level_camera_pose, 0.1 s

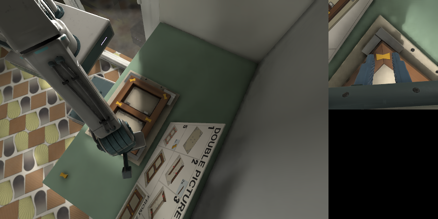R -120 628 72, 0 100 0, -96 0 -27, 29. Base. Camera 1522, -1 94 33, 100 1 0
R470657268500600500404500473029 B500500500

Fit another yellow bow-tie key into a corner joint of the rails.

R470657268500600500404500473010
